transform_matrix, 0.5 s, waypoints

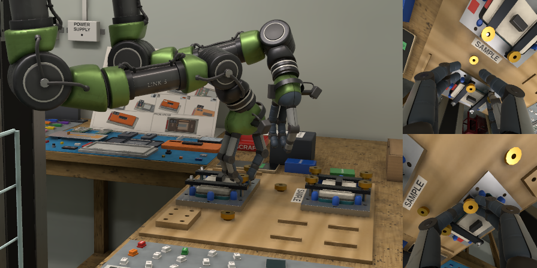R 425 58 68, 0 0 -100, -67 -74 0, 19, tips 0 -19 145, 12 18 147, -12 17 147. L 490 190 113, 0 -1 -100, 49 -87 0, 33, tips 0 25 146, 12 -24 146, -12 -25 147. Base. Camera 669 -1224 411, -25 95 -20, 97 26 3
right matrix: 0.738 -0.675 -0.004 0.425 -0.675 -0.738 0.002 0.058 -0.004 0.001 -1.000 0.068; gripper: 0.019; thumb: 0.000 -0.019 0.145; index: 0.012 0.018 0.147; middle: -0.012 0.017 0.147
left matrix: 0.869 0.494 -0.002 0.490 0.494 -0.869 -0.005 0.190 -0.004 0.004 -1.000 0.113; gripper: 0.033; thumb: 0.000 0.025 0.146; index: 0.012 -0.024 0.146; middle: -0.012 -0.025 0.147
base: 0.000 0.000 0.000

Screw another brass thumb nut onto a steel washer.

right matrix: 0.739 -0.674 -0.003 0.425 -0.674 -0.739 0.002 0.059 -0.004 0.001 -1.000 0.069; gripper: 0.024; thumb: 0.000 -0.022 0.145; index: 0.012 0.021 0.147; middle: -0.012 0.020 0.147
left matrix: 0.869 0.494 -0.003 0.491 0.494 -0.869 0.003 0.176 -0.002 -0.004 -1.000 0.078; thumb: 0.000 0.025 0.145
